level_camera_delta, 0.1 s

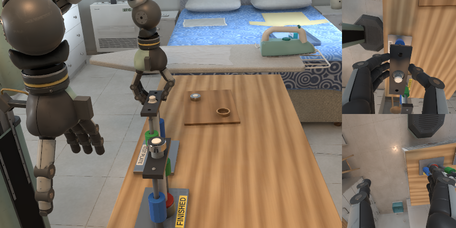R -182 334 450, 0 100 0, 19 0 98, 126, tips 0 -75 145, 23 74 147, 0 74 147, -23 74 147. L -75 430 924, 0 100 0, 99 0 -12, 38, tips 0 29 144, 23 -27 146, 0 -27 146, -23 -27 146. Base. Camera 1494, -3 47 88, 100 6 0

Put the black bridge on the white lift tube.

Ri500500500m500500500r500500500 L500505500500500500485t500475491i500515495m500514496r500514496 B500500500
